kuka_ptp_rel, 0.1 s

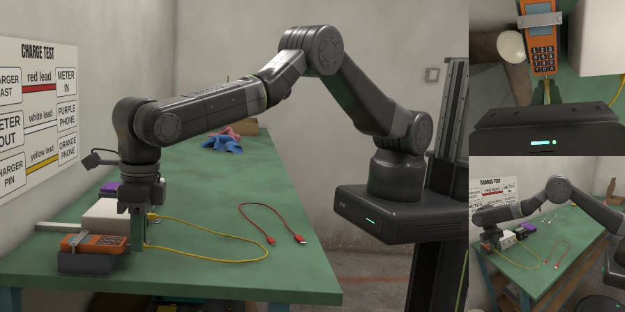R joints -20 72 32 0 76 39, 772 185 51, 0 0 -100, -33 -94 0, 10. Torso joints 491. Base. Camera 849 893 368, -32 -92 -21, -95 32 6

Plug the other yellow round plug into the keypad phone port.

PTP_REL {A1 0.13, A2 0.54, A3 -1.22, A4 0.00, A5 0.69, A6 -0.13}
GRIP(0.0)
